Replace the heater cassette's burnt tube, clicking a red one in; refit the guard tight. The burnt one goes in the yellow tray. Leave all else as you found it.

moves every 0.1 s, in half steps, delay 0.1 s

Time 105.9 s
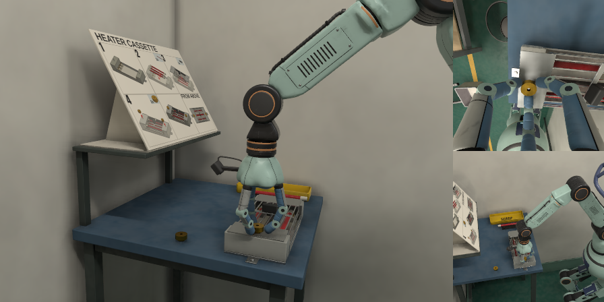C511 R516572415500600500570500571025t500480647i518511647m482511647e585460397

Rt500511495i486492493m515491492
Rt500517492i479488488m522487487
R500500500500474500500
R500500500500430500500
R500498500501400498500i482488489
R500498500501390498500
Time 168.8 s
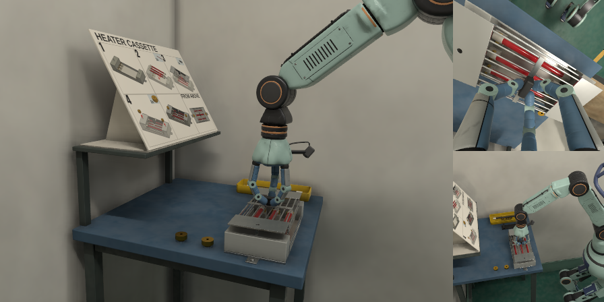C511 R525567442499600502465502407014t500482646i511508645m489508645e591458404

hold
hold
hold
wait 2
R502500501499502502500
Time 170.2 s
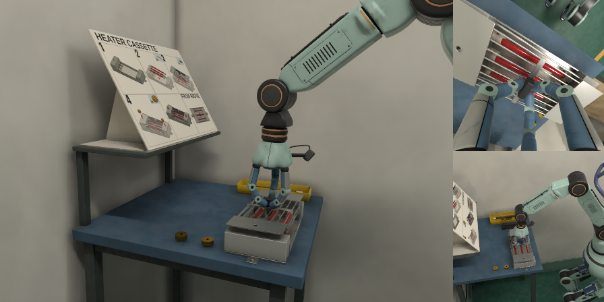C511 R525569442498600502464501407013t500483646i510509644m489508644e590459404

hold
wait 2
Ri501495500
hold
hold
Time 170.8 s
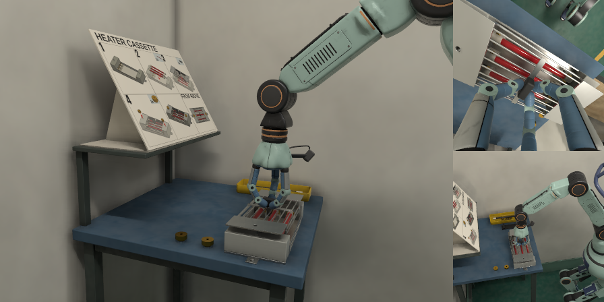C511 R525569442499600502464501407013t500482646i510508644m489508644e590459404

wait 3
R500498500
R500492500
R500488500
R501486498
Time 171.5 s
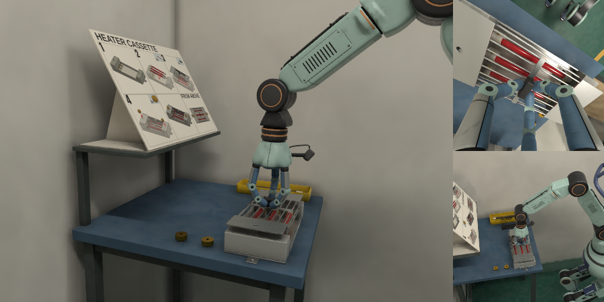C511 R525569442499600502464501407013t500482646i510508645m489508644e590459404

R501490498
R500494500
Rt500507497m499497500
hold
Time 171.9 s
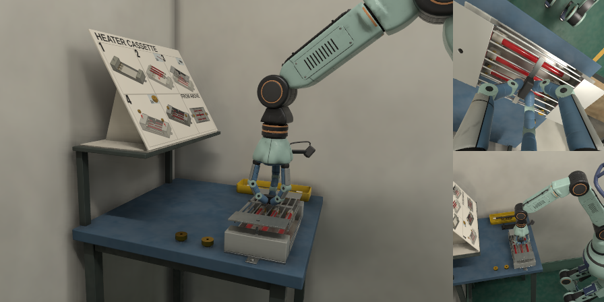C511 R526567442499600502464501407013t500482646i511508645m490508644e591458404

hold
hold
hold
hold
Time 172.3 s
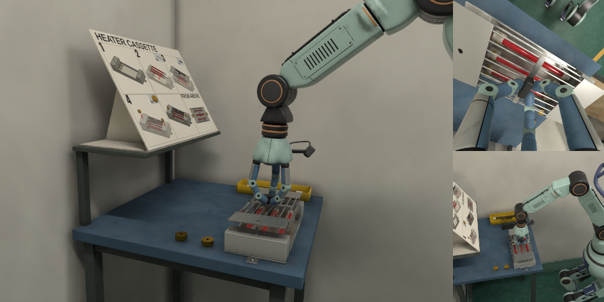C511 R526567442499600502464501407014t500482646i511508645m489508644e591458404

hold
hold
hold
R500506500504502501500
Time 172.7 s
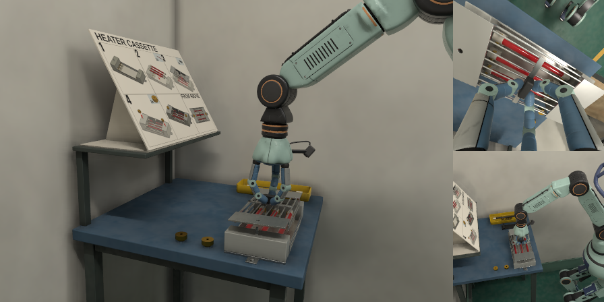C511 R526567442499600502464501407014t500482646i511508645m489508644e591458404

R500510500508502503500
R501510498
R500508500
R500510500501500498500
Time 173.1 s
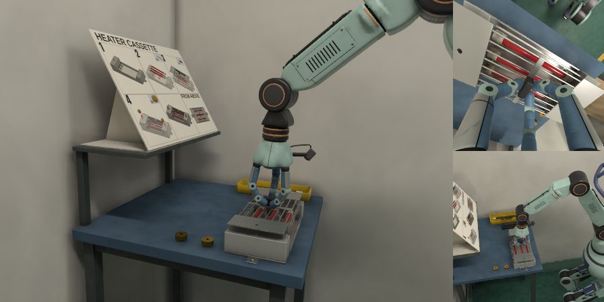C511 R526568442497600505463504407014t500482646i511508645m489508644e591458403

R500510500
R500506500
R502504501
hold
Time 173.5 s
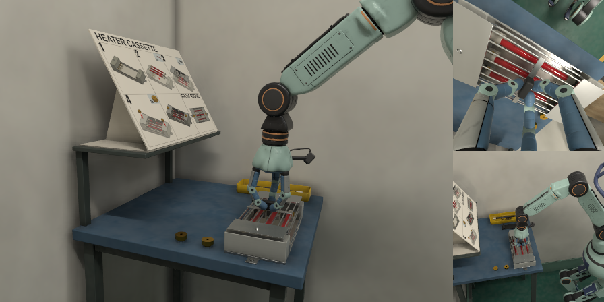C511 R525570442498600505463504407014t500482646i511508645m489508644e590458404

hold
hold
R500504500t500508497m499496500
R500510500t500506498i500497500m499497500
Rt500502499i500499500m500499500
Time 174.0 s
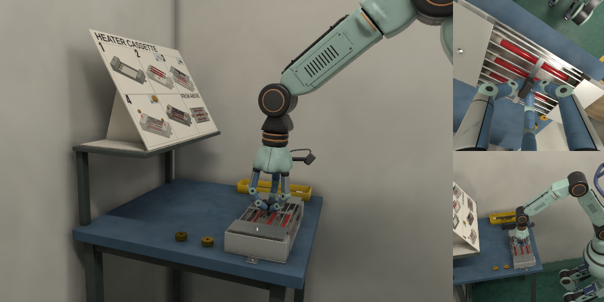C511 R526571442498600506463504407014t500482646i511508645m489508644e590459404

R500500500t500499500i501500500m499501500
Rt500497500i503501500m497502500
Rt500495500i505502500m495502500
Rt500492500i511505501m491504501
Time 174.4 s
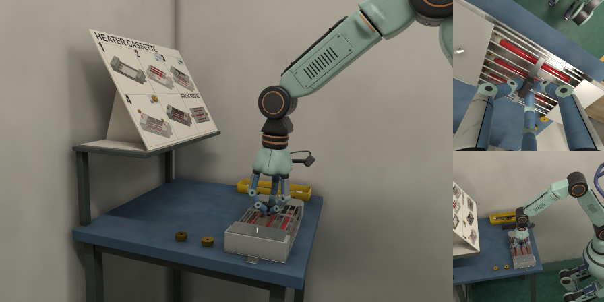C511 R526572442498600506463504407016t500480647i511509645m488509645e589459404

Rt500495500m491503502
Rt500499500i506502502m494502502
R498486499497504501500t500498500i505502501m495502501
R497468498494508498500
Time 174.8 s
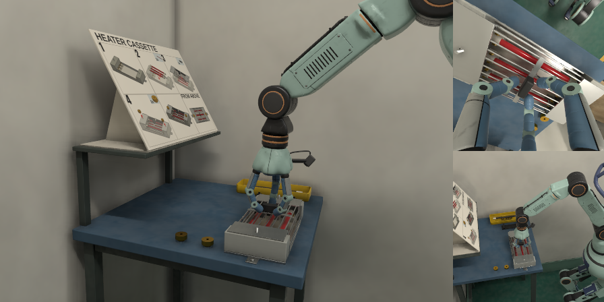C511 R526572442498600506463504407034t500474647i521513646m480512646e589459404

R476458489492518497500m497501500
R446460476492526497500
R423476465494530498500
R408496457498532499500
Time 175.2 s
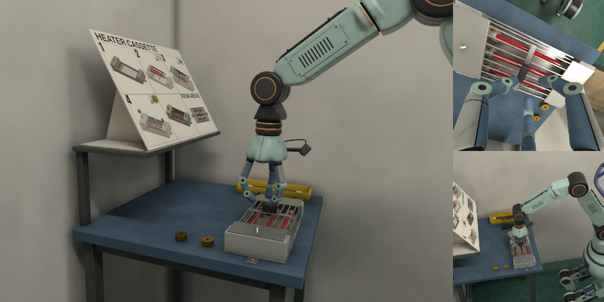C511 R520564439500600501452501412039t500472647i524514647m476514646e588459404

R404508457500530500500
R402512456499530502500t500499500i501500500m499501500
R414526459499528502500
R429544466501526503500t500499500i501501500m499501500
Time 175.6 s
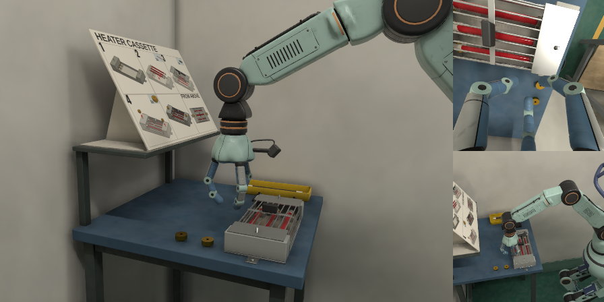C511 R500565430501600500433500426040t500472647i524514647m476514646e575468403

R452550478501518503500i501501500
R478542490499510502500m499500500
R492526497499506502500
hold
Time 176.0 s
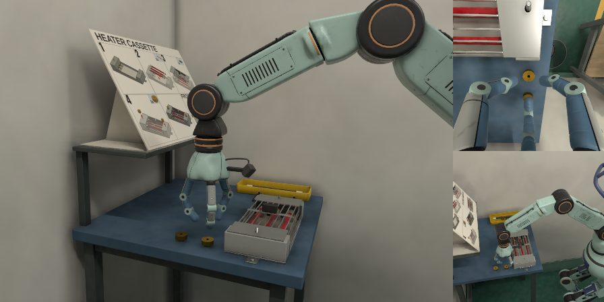C511 R489574425500600500423500436042t500471647i525515647m475515646e566477403

hold
hold
hold
R503514499500498500500
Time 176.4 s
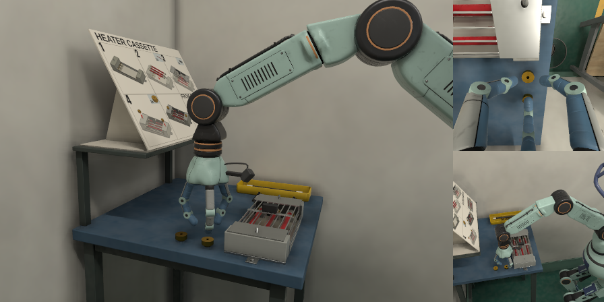C511 R489575424500600500422500437043t500471647i525515647m474515647e566477403

R504526498
R503532499502498501500
R503532499
R503530499
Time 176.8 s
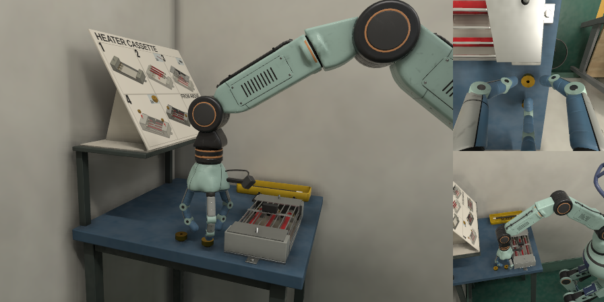C511 R489580424500600500423500436043t500471647i525515647m474515647e565478403

R500524500
hold
R500504500
hold
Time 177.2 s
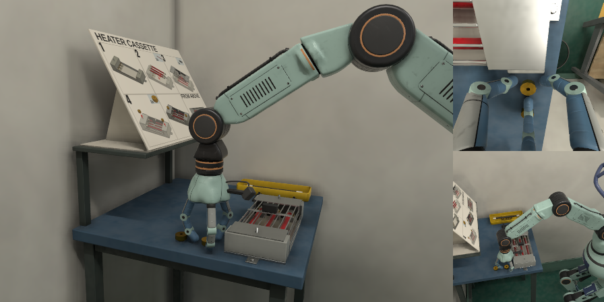C511 R490585424500600500423500436043t500471647i525515647m474515647e564480404

R500500500
Rt500505500i495497500m505497500
Ri491495500m509495500
Rt500505500i496497500m506497500
Rt500505500i495497500m505498500
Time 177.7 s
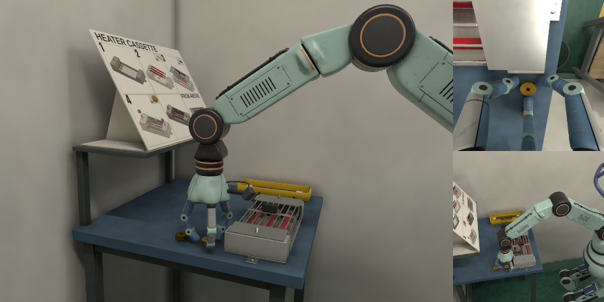C511 R490585424500600500423500436035t500474647i522513647m478513647e564480404

Rt500505500i497498500m503498500
Rt500503499i495497498m505497498
Rt500504498i493496497m507496497
Ri495497498m505497498
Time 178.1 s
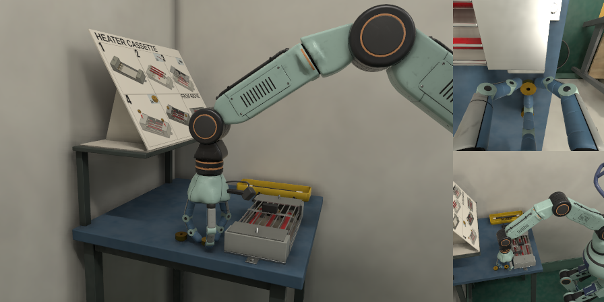C511 R490585424500600500423500436025t500479647i517510647m482510647e564480404

R500498500m505497498
R500484500
R500470500
R500464500
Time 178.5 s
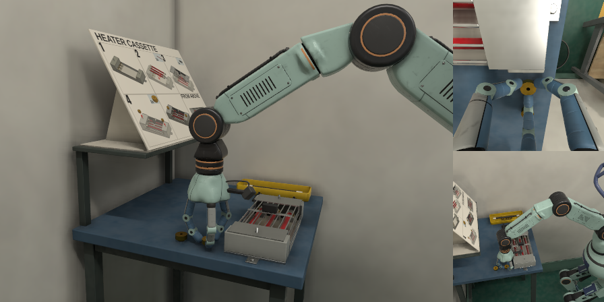C511 R490584424500600500423500436023t500479646i517509646m483510646e564479404

R500468500
R500480500
hold
hold
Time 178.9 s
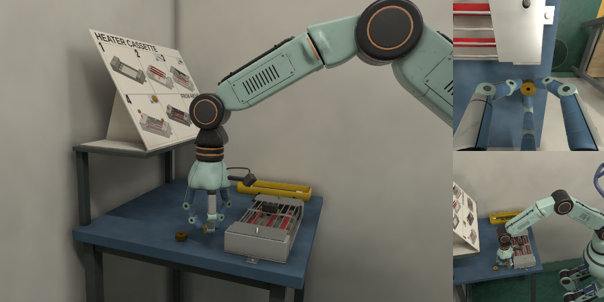C511 R490577424499600500423500436023t500479646i517509646m483510646e566477403

hold
R503482499500484500500
R504462498500464500500
R511448495500440500500
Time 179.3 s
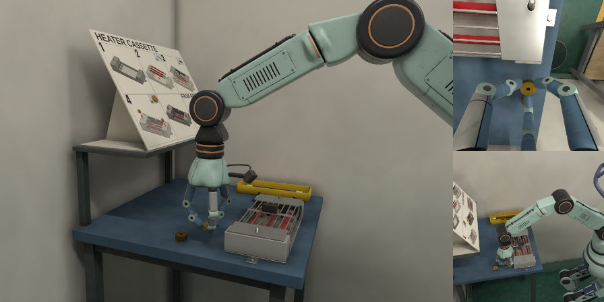C511 R490575424499600500429500430023t500479646i517509646m483510646e566476403

R519444493499422497500
R530454491499412497500t500504499i494497498m506496498
R538470487500408500500t500505498i493496497m507496497
R546484482500404500500
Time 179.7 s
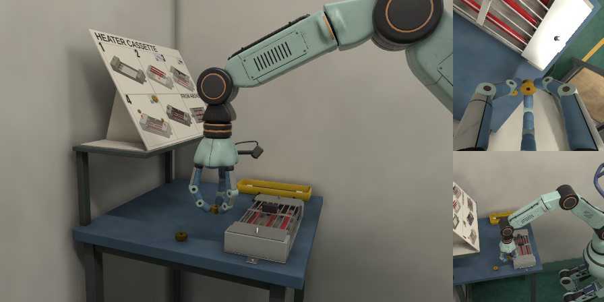C511 R495564423500600500480500402023t500479646i516509646m483509646e572470401

R548492482500406500500
R553498483498406499500
R553502482498408499500
R550502483500412500500
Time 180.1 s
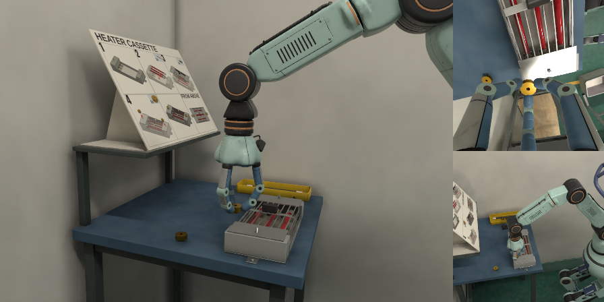C511 R506563419500600500548500412023t500480646i516509646m483509646e581463399

R546500482501420498500
R535500487501438498500
R523502491500458500500
R511500495498478499500
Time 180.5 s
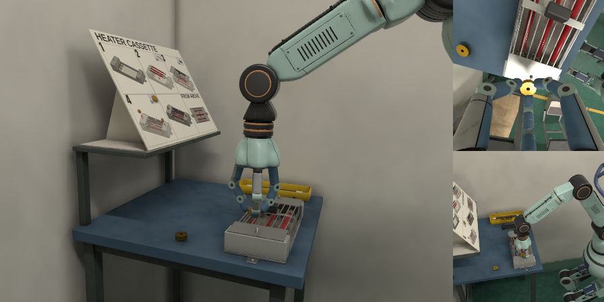C511 R514563416500600500586500449023t500480646i516509646m483509646e588458397

R503500499t500504499m506497498
Rt500503499i495497498m505497498
hold
hold
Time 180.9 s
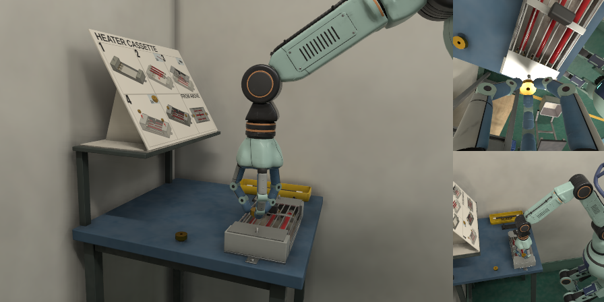C511 R515563415500600500589499454023t500479646i516509646m483509647e588458397

R503512499
R503522499
R503526499
R502522501
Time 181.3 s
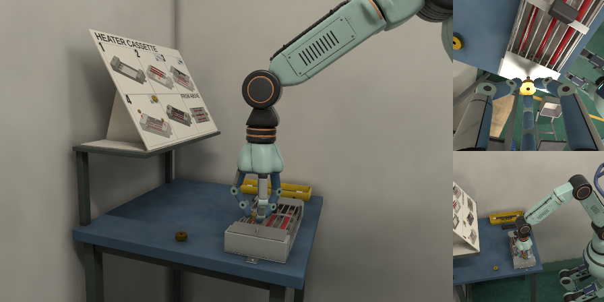C511 R516567415501600500589499454023t500479646i516509647m483509647e588458397

R500518500
R500514500
R500512500
R500512500
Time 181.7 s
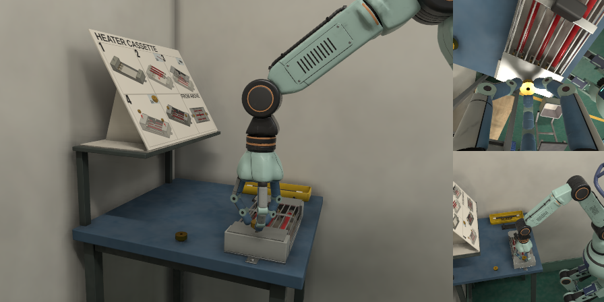C511 R516570415501600500589499454023t500479646i516509647m483509647e586459397

hold
hold
R499504502502550501500t500504499i494496497m507497497
R499504502502600501500i493495497m507496497
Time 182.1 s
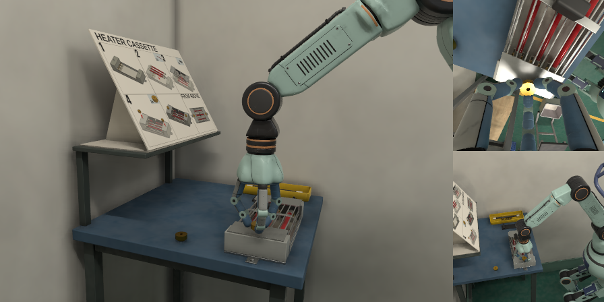C511 R516571415500600500587500450023t500480646i516509646m483509646e585459397

R500502500500618500500i493496497
R500502500500620500500
R499502502500620500500
R500502500500620500500
